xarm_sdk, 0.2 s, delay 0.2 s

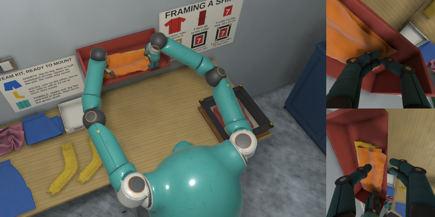R 626 -75 438, 46 2 -89, -89 -1 -46, 40, tips 0 -29 146, 12 28 147, -12 27 147. L 708 168 366, 43 -1 -90, -47 85 -23, 0, tips 0 5 143, 12 -7 145, -12 -6 145. Base. Camera -374 307 1491, 53 -25 -81, -41 -91 1
right.set_servo_cartesian([625.5, -74.5, 437.7, -152.3, 0.4, -88.8])
right.set_gripper_position(266)
right.move_thumb(0.0, -29.1, 145.8)
right.move_index(11.5, 27.6, 146.7)
right.move_middle(-11.5, 27.5, 146.8)
left.set_servo_cartesian([708.0, 167.8, 366.4, -165.4, 21.3, -145.5])
left.set_gripper_position(0)
left.move_thumb(0.0, 5.1, 142.6)
left.move_index(11.5, -7.0, 145.3)
left.move_middle(-11.5, -6.3, 145.0)
base.move(0.0, 0.0, 0.0)

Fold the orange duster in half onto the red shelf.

right.set_servo_cartesian([625.5, -74.5, 437.8, -152.3, 0.4, -88.8])
right.move_thumb(0.0, -29.2, 145.8)
right.move_index(11.5, 27.8, 146.7)
right.move_middle(-11.5, 27.6, 146.8)
left.set_servo_cartesian([701.4, 172.2, 361.9, -165.5, 21.2, -145.5])
left.move_thumb(0.0, -12.7, 132.5)
left.move_index(11.5, 8.8, 137.8)
left.move_middle(-11.5, 9.8, 136.9)
base.move(0.0, 0.1, 0.0)
